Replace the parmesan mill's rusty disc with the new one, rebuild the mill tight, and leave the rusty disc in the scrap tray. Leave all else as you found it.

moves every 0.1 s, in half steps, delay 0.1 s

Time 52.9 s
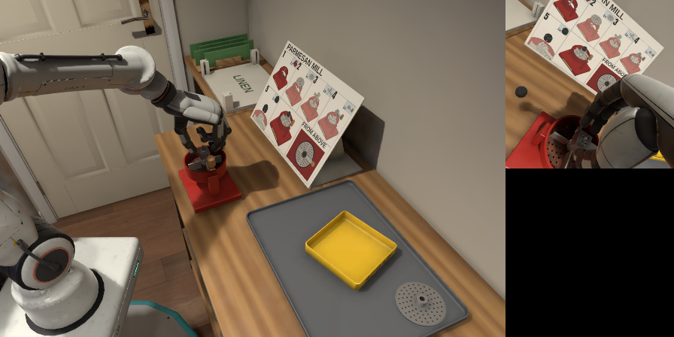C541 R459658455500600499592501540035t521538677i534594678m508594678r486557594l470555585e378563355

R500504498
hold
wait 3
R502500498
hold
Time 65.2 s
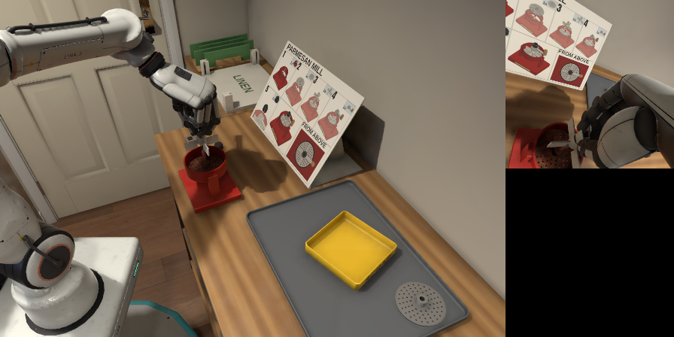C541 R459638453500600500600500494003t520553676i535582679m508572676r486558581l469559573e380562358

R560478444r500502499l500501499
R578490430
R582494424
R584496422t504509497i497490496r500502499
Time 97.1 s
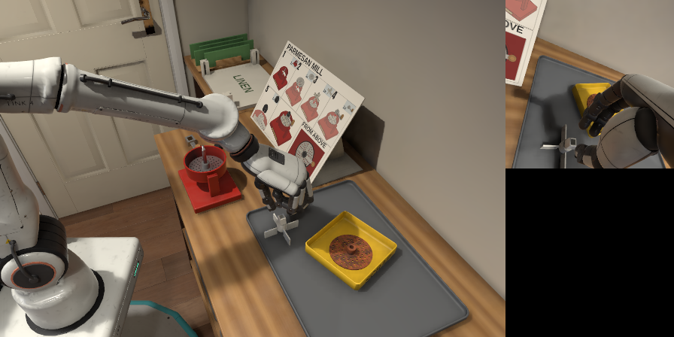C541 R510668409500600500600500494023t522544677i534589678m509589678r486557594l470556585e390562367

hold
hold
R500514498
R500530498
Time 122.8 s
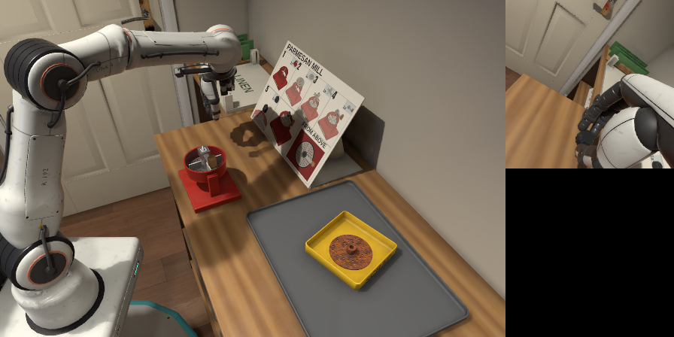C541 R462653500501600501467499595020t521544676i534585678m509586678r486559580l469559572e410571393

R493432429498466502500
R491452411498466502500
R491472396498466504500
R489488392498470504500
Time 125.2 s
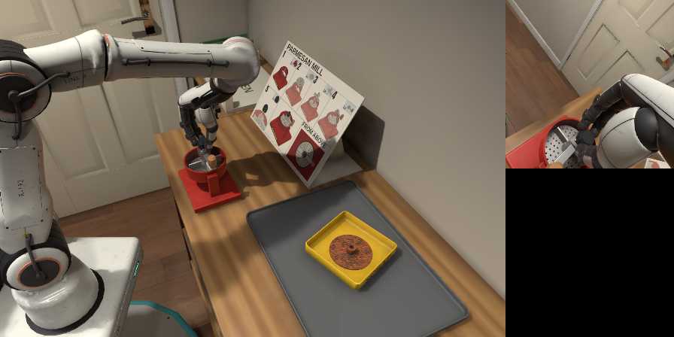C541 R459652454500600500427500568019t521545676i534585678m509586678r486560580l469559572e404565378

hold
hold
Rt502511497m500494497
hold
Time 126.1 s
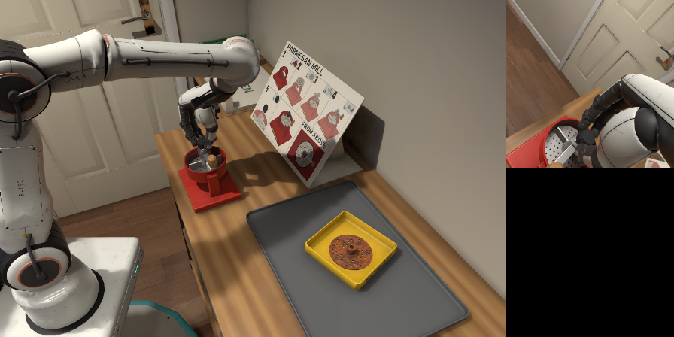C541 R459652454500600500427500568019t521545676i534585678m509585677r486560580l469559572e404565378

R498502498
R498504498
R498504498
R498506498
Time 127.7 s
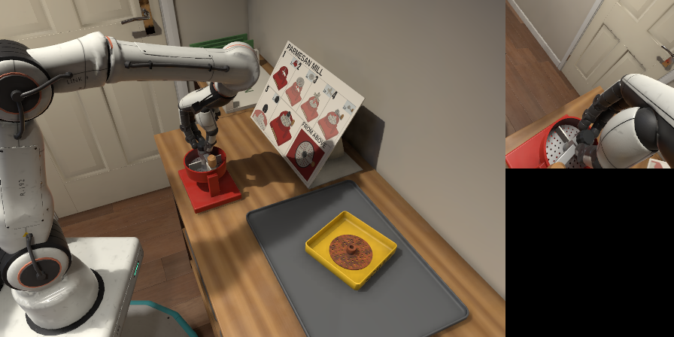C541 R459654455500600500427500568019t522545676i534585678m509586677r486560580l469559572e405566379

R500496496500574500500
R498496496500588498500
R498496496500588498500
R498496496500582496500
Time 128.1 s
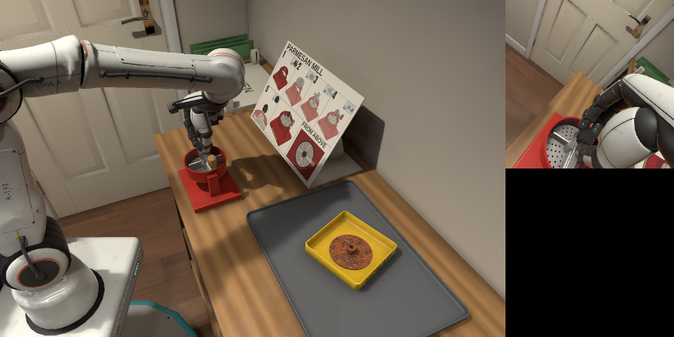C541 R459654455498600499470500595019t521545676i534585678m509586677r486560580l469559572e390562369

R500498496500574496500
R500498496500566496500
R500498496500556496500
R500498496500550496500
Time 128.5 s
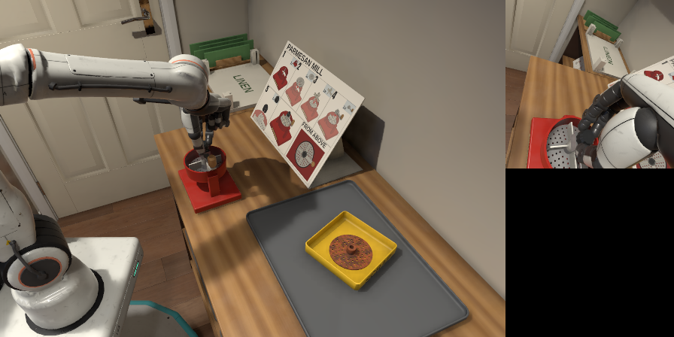C541 R459654455498600500522501598019t522545676i534585678m509586677r486560580l469559572e378562360

R500498496498546496500
R500498496498546498500
R500500496498544498500
R500500496498542498500
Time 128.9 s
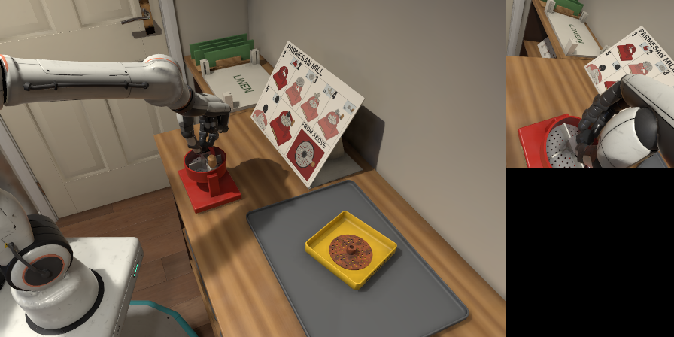C541 R459654455499600500554500584019t522545676i534585678m509586677r486560580l469559572e373563354

R500500496498542498500
R500498496498542498500
R500498496498542498500
R500500496498544498500
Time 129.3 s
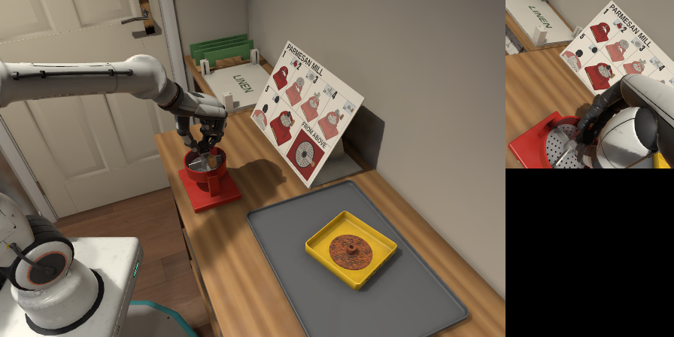C541 R459654455499600501577500563019t522545676i534585678m509586677r486560580l469559572e374563352

R500500496498544500500t499511498
R500498496498550500500
R502498496498560500500
R502498496496570500500
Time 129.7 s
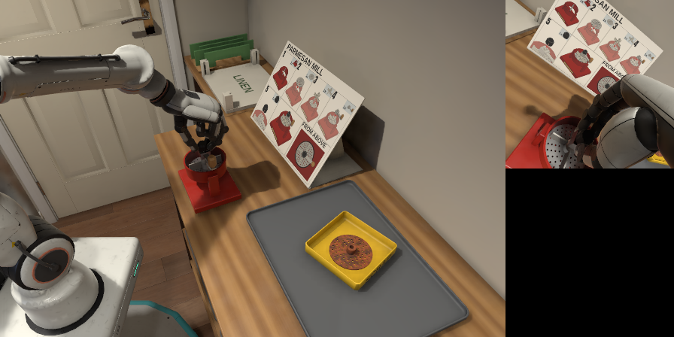C541 R459654455500600502595500531019t522545677i534585678m509585677r486560580l469559572e378563354

R502498496496578500500
R502498496496586500500
R500498496496588500500
R500498498498590502500t499513496m500497499
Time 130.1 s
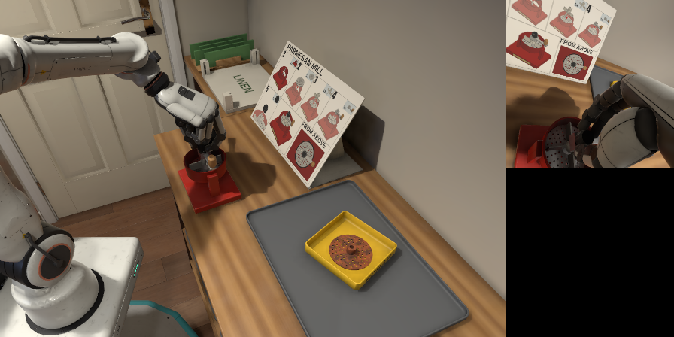C541 R459654455501600501596500472019t522544677i534584678m509584677r486560580l469559572e386562369

R500498498498590502500
R500498498496588502500
R500498498498588504500
R500496498500586504500
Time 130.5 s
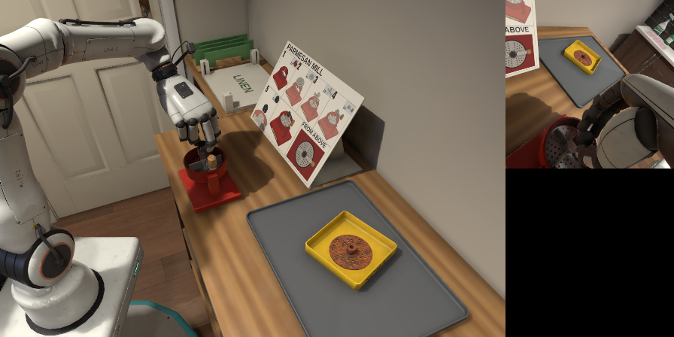C541 R459654455502600501558499419019t520544677i534584678m509585677r486560580l469559572e395566388

R500496498500590504500
R500496500498584504500t503514497
R500496500500556502500
R500496498502522502500
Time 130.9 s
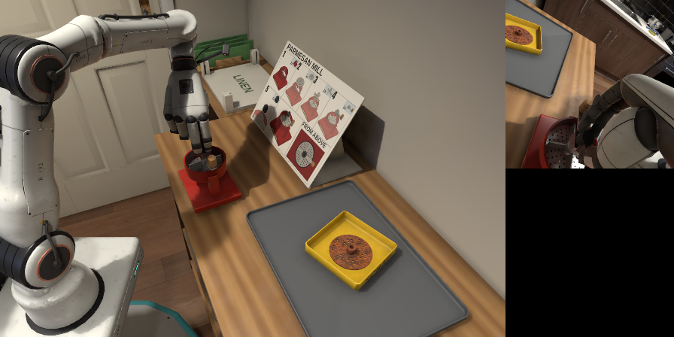C541 R459654455501600499499499400019t519544677i534584678m509586678r486560580l469559572e404572400

R498496498
hold
R500496498500498502500t503511497i499495498
R500496498500496502500t501504499i499498499m500499499
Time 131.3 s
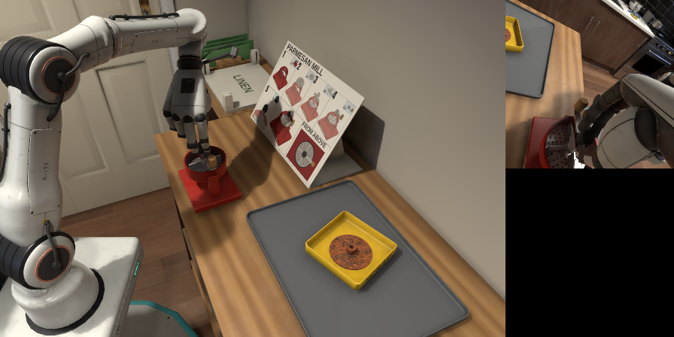C541 R459654455501600500495500400019t520544677i534584678m509586678r486560580l469559572e404572400

R498494498500488500500t500499500i500501500m500501500
R498492498502464500500t500498500i500501500m500501500
R498492496502436500500t499498500i500501500m500502500
R498494496500420500500t499498500i500502500m500502500
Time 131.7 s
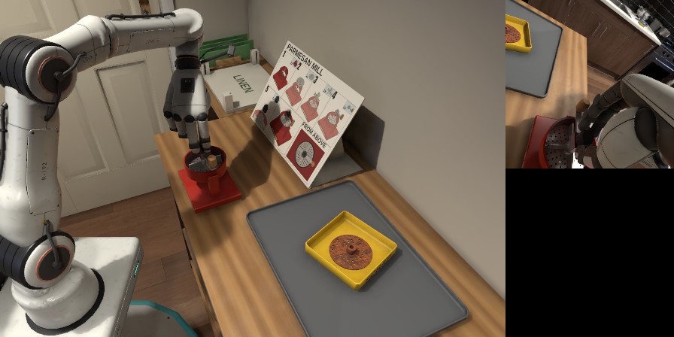C541 R459654455500600500514500401024t520542677i534586678m509587678r486560580l469559572e400569396

R498496498500412500500t500496500i500506500m500505500r500499501l500499501
R498498498502412500500t501497499i500506500r500500505l501498505
R498498496502414500500t501499499r500498505l501498504
R498498496502412498500t501501500i500502500r500498510l501498508
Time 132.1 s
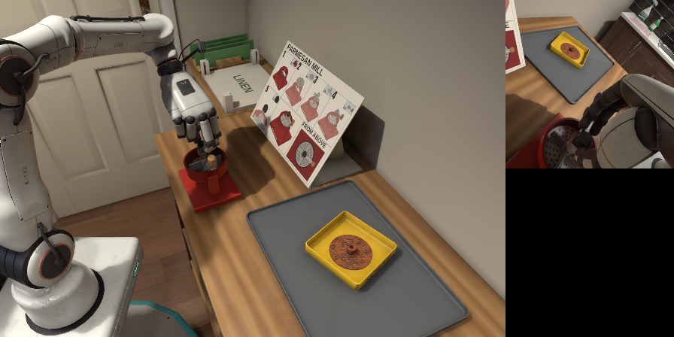C541 R459653455499600500571500430033t520538677i534592678m509592678r486560583l469558575e391564380

R498498498502410498500t501502500m500501500l500499505
R496496498502412498500r500499506l500500504
R498498498502414500500r500500503l501500502
R498498496504418500500r500500503l501500502
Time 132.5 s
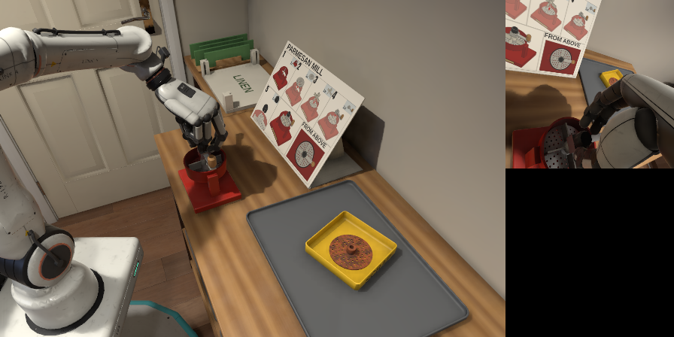C541 R459653455500600499599500490032t521539677i534593678m509593678r486557592l469556581e382562361

R498498496504424500500r500500502l501500502
R498496496504432500500l500500502
R500498498504446500500
R500498498504452500500l501499501
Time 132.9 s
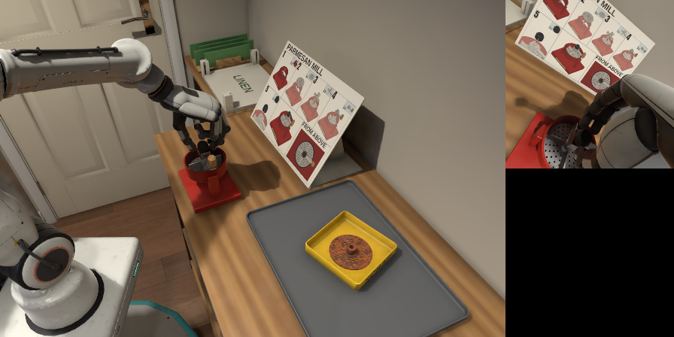C541 R459653455499600498590501543032t521539677i534593678m509593678r486557594l469556584e376563353

R500498498504456500500
R500496496504456500500
R500498496504458500500
R500498498504460502500
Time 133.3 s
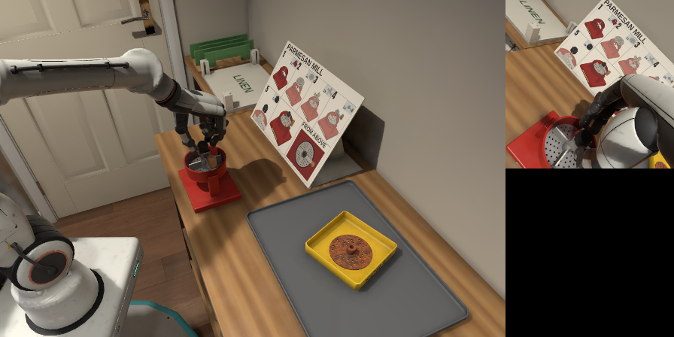C541 R459653455500600499571501571032t521539677i534593678m509593678r486557594l470555585e373563352

R500498498504458502500
R500498498502456502500
R500498500502454502500
R500498500504454502500
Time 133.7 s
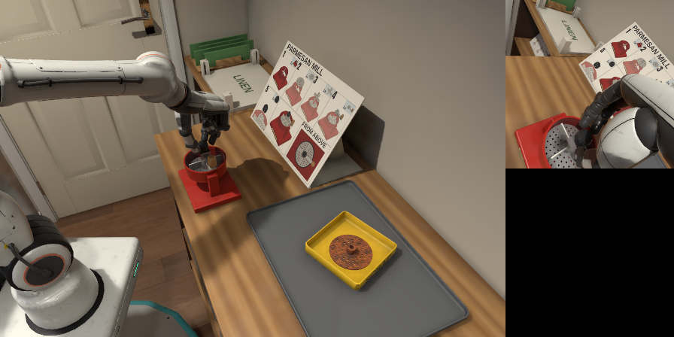C541 R459653454501600499545501589032t521539677i534593678m509593678r486557594l470555585e375563356

R500498500504452502500
R500498500502446502500
R500498500502440502500
R500498498502434502500
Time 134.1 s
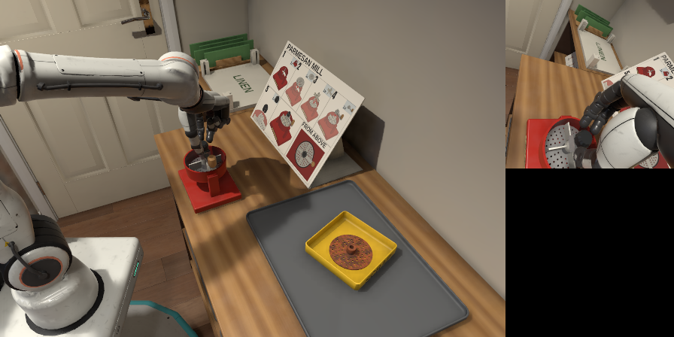C541 R459653455501600499507500600032t521539677i534593678m509593678r486557594l470555585e382562363

R500498498502426504500
R500500500500418504500
R502502500500412504500
R500504500500418504500
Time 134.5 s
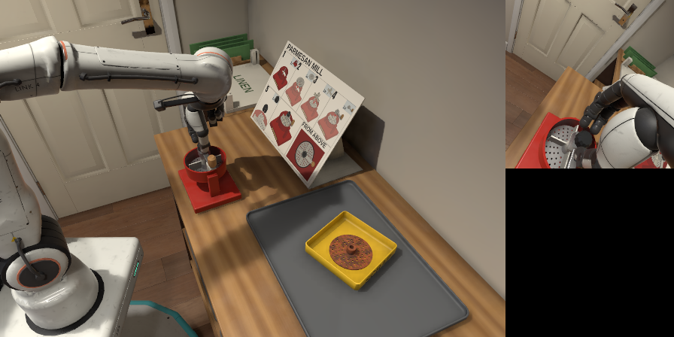C541 R459653455502600500451501587032t521539677i534593678m509593678r486557594l470555585e397563373

R500502498499450506500
R500500498497482506500
R498498498498498504500
hold
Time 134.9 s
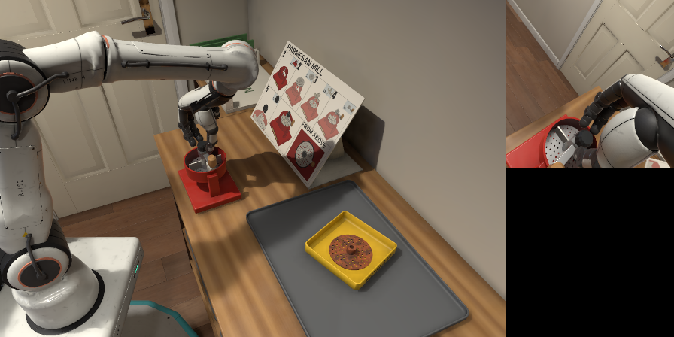C541 R459653454500600500427500568032t521539677i534593678m509593678r486557594l470555585e404565378

R498500500
R500500500500500500500
Rt500505500i500496500m500495500
R498498498
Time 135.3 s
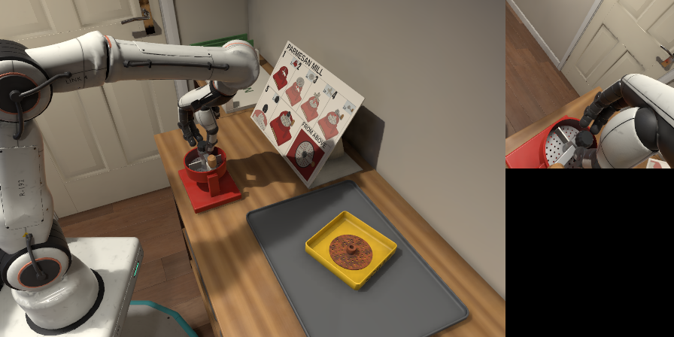C541 R459653455500600500427500568032t521540677i534593678m509593678r486557594l470555585e405565379

Ri500495500m500495500
Rt500499500i500495500m500495500
Ri500495500m500499500
Rt500503500i499500500
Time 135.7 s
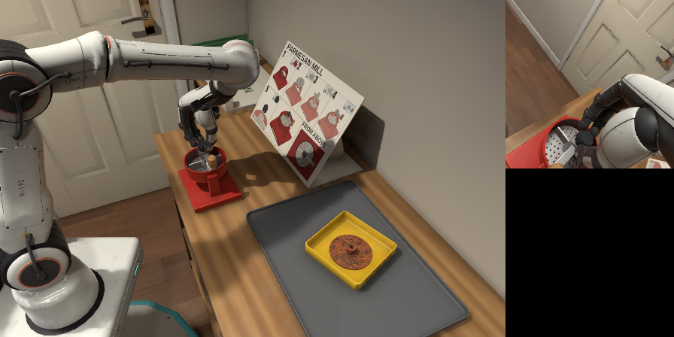C541 R459653455500600500427500568024t521542677i534587678m509587678r486557594l470555585e404565379

Rt501509498i499499499m500498498r500500498l500500498
Rt501512497i499496498m500495498r500500496l501500496
R498498498500520500500t501508497r500500496
R498498498500554500500t500508498r500500496l501501496
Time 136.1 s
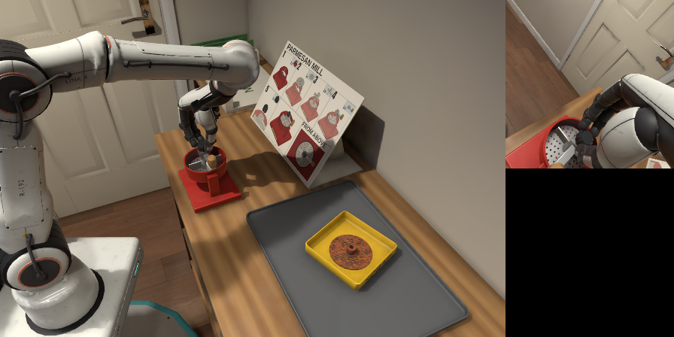C541 R459654455499600499431500572021t521544676i534587678m509587678r486557591l470555581e403565378

R498498498500580498500i499495499r500500496l501501496
R498498498500588498500t501510498m500495498r500500496
R498498498502586498500t502511498i499495499m500494498r500501496l500501497
R498498498502576496500t502512497r500501496l500501497
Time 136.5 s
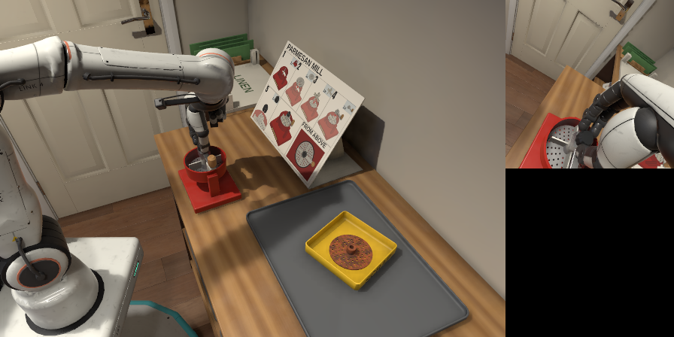C541 R459654455498600499485501599021t520544676i534586678m509587678r486557586l470557577e388562367

R498498496500570496500t503512497r500501496l500501497
R498498498500562496500i499495498r499501496l500501497
R500500496500552496500
R500500496500548496500
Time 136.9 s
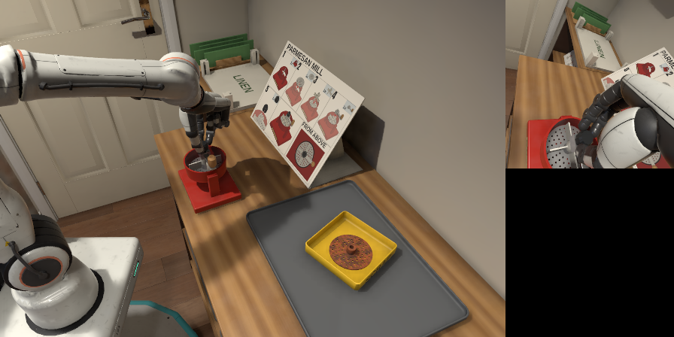C541 R459653455499600499531501595020t521545676i534587678m509587678r486558581l469558573e377562359

R498500496500546498500t502511497r500502499l500501499
R498500498500544498500
R500500498500542498500
R500500496498542498500i498493498r499502499
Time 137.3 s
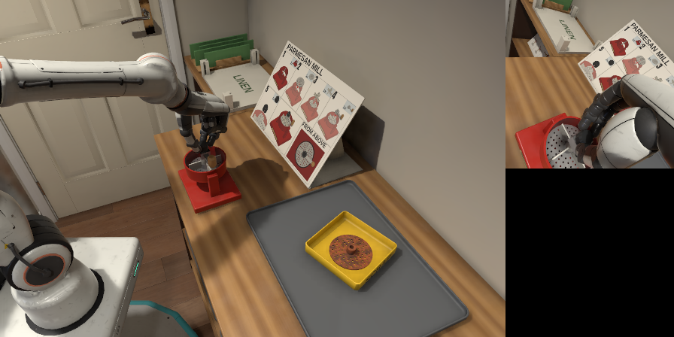C541 R459653455499600501561500580020t521545676i534587678m509587678r486560580l469559572e373563354

R500500496498540498500
R500500496498542498500
R500500496498544498500
R502500496498546500500
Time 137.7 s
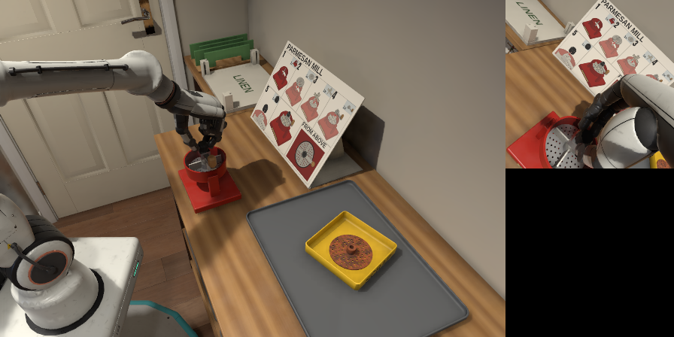C541 R458653455500600501582500557020t522545676i534587678m509587678r485561580l469559572e374563351

R502500496498546500500
R502500496498556498500t499510497
R502500496498568498500
R502500496498576500500
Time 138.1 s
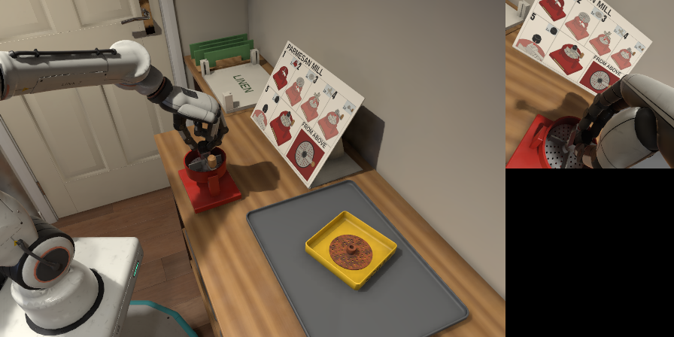C541 R459653455500600502599500510021t522544676i534587678m509586678r485561580l469559572e379563355

R502500496496582500500
R500498496496586500500t499512497i499495499
R500498496496588502500
R500500496498588502500
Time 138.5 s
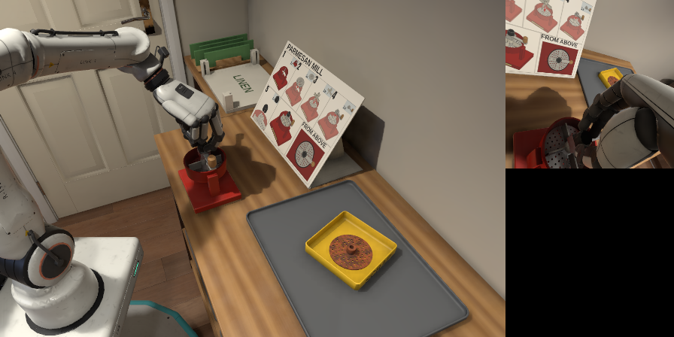C541 R459653455501600501589500455021t522543677i534586678m509585677r485561580l469559572e387562372

R500500498498588502500
R500500498498588504500
R500500498498590504500t501514497m500498499
R500500498498590504500
